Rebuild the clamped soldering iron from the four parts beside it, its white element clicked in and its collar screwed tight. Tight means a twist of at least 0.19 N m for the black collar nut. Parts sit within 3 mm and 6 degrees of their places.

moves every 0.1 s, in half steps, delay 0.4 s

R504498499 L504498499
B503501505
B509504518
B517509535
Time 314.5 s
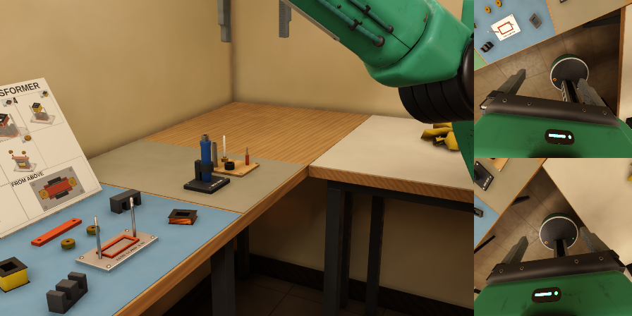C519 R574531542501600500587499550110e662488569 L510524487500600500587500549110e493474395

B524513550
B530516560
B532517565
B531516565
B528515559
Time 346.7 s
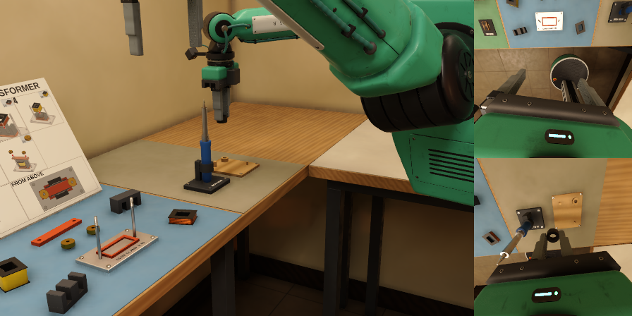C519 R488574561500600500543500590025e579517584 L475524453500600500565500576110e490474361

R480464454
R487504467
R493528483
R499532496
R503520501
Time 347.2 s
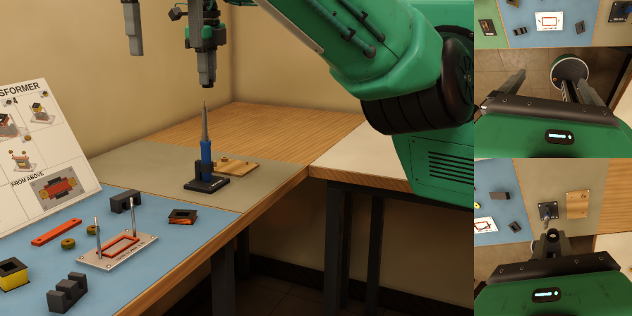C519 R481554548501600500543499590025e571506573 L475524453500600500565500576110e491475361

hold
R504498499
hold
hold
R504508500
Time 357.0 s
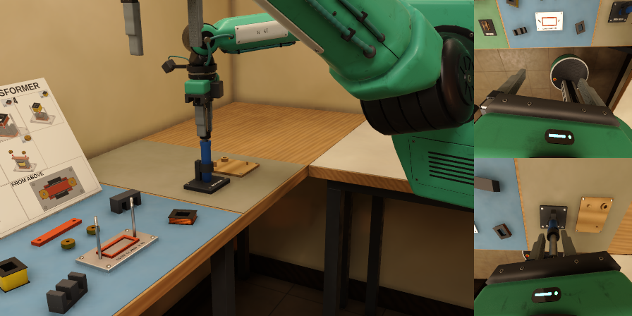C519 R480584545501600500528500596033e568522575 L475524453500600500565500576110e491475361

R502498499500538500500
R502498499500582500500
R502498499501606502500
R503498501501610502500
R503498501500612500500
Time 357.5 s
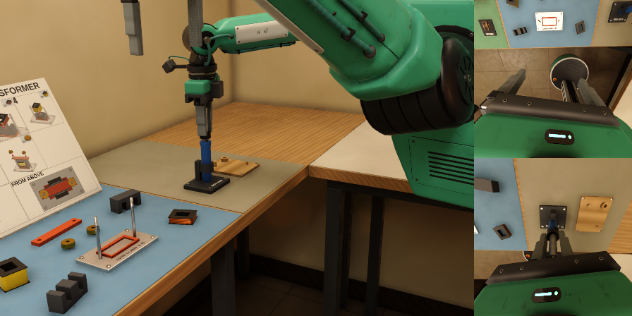C519 R480584545501600500539499592025e568522575 L475524453500600500565500576110e491475361

R503498501500612500500
R503498501501612502500e499488496
R503498501501610502500
R503498501500612500500
R503498501500612500500
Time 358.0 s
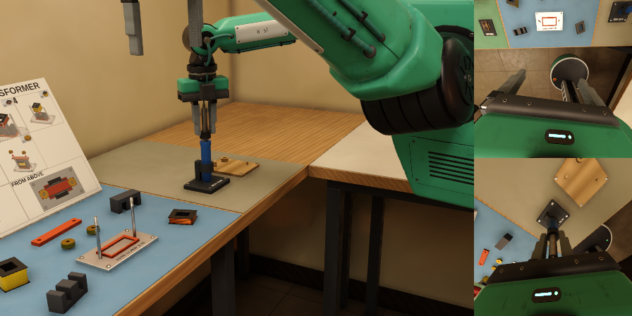C519 R480584545501600500599499515025e568520574 L475524453500600500565500576110e491475361

R503498501501612502500
R503498501500612500500e497484493
R503498501500612500500
R502498499500612500500
R502496499500612500500
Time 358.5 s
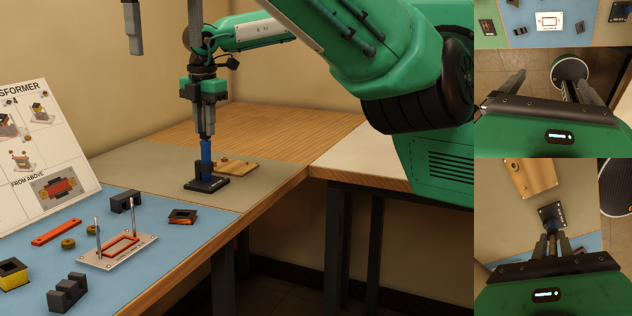C519 R480585545501600500564500423025e568517574 L475524453500600500565500576110e490475361

R502496499500612500500
R503496501500612500500
R503496501502612499500
R503496501502612499500
R502496499500612500500
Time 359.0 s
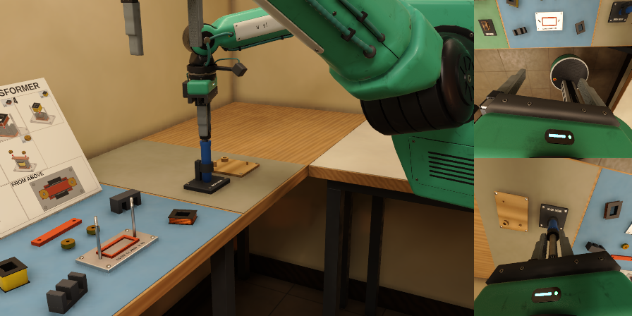C519 R480585545501600500465500406025e568513573 L475524453500600500565500576110e490475361

R502496499501610502500e496480489
R502496499500612500500
R502496499500612500500
R502496499500612500500
R502496499500610500500
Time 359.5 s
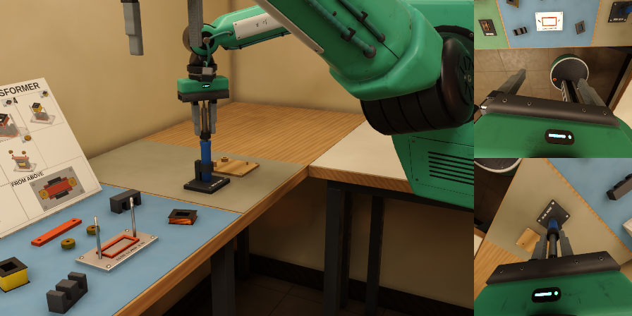C519 R480585545501600500401501483025e568509571 L475524453500600500565500576110e491475361

R502496499500608500500
R502496499500574500500
R502496499500530500500
hold
hold
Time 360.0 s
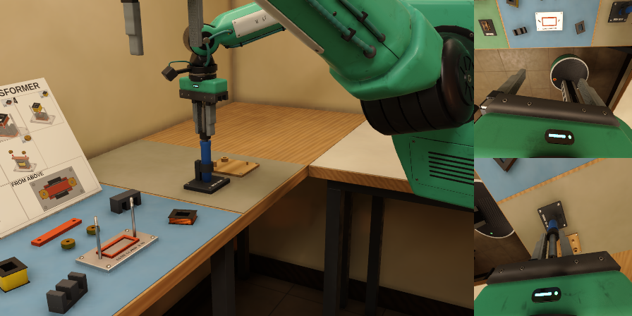C519 R480585545501600500435501576025e567504568 L475524453500600500565500576110e491475361

R502496499501500502510
R502496499501500502508
hold
hold
R504500500500482500500
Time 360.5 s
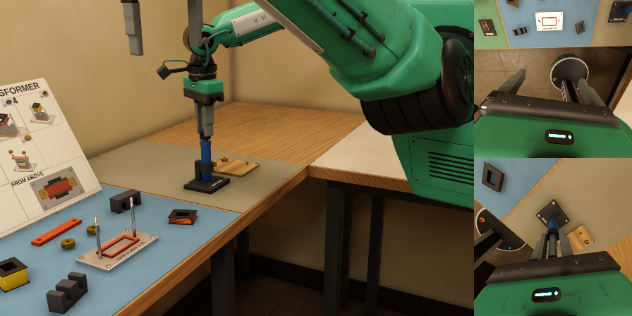C519 R480585545501600500446500584026e567503568 L475524453500600500565500576110e491475361

R504500500500440500500
R503498501500404500500
R503498501500390500500
R503498501500388500500
R504498499500390500500
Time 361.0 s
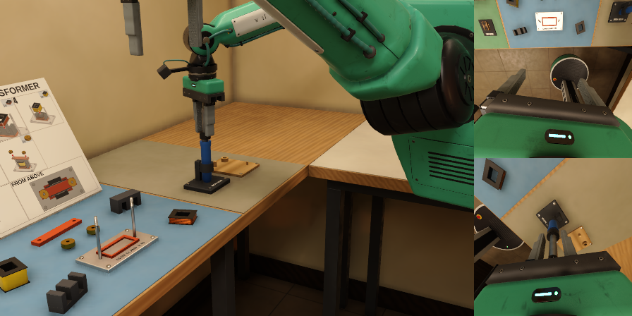C519 R480585545501600500430500572033e567504569 L475524453500600500565500576110e491475361

R504498500500388500500e497516503
R504498500500388500500
R503498501500388500500
R502498499500388500500
R502498499501388502500
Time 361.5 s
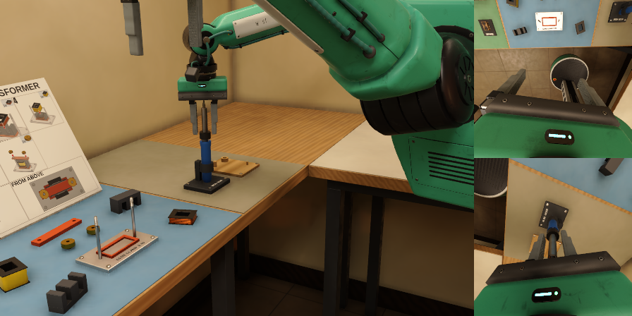C519 R480585545501600500403501477033e568509571 L475524453500600500565500576110e491475361

R504498500500388500500
R504498500500390500500
R503498501498390501500
R502498499498390501500
R502498499500388500500e497510499
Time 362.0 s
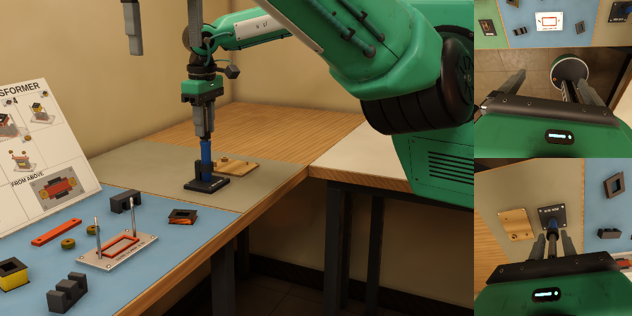C519 R480584545501600501471501404033e568514573 L475524453500600500565500576110e491475361

R502498499500388500500
R504498499500388500500
R504500500500388500500
R503498501501390502500
R503496501500390500500
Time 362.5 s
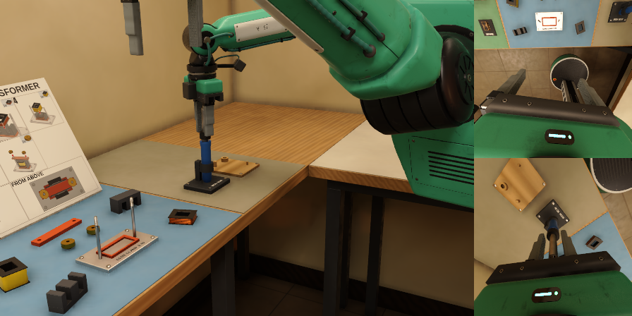C519 R480584545501600500568500426033e568517574 L475524453500600500565500576110e490475361

R504498500500388500500
R502498499500388500500
R503498501500388500500e497504497
R503498501500406500500
R504498500500448500500
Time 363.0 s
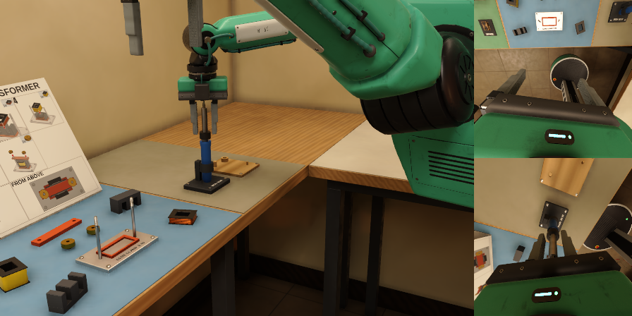C519 R480584545500600500598499521033e568520575 L475524453500600500565500576110e490475361

R504498499
hold
R502498499500500500483
hold
hold
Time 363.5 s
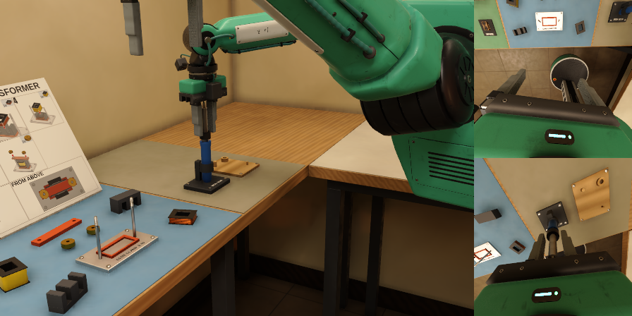C519 R480584545501600500565499576033e568521575 L475524453500600500565500576110e491475361

hold
R502498499498518501500
R502498499500560500500
R503498501500596500500
R503498501501610502500
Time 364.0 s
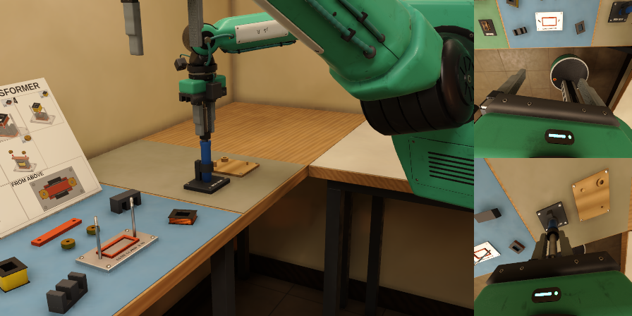C519 R480584545501600500565499576025e568521575 L475524453500600500565500576110e491475361

R503498501501612502500
R503498501500612500500
R502498499500612500500
R502498499500610500500e498488494
R502498499500612500500
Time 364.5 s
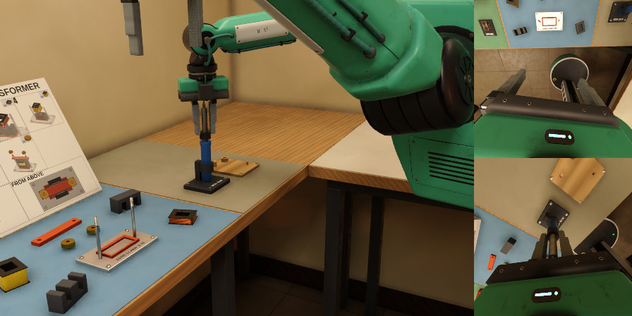C519 R480584545501600500600499505025e568520574 L475524453500600500565500576110e491475361

R502498499500612500500
R503498501500610500500
R503498501500612500500
R503498501500612500500
R502498499500612500500e496484491
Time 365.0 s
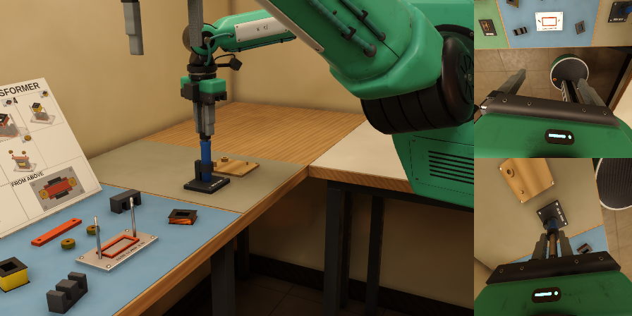C519 R480584545501600500555500416025e568517574 L475524453500600500565500576110e490475361

R502498499500612500500
R502498499500612500500
R502498499500612500500
R503498501500610500500
R502498499500612500500
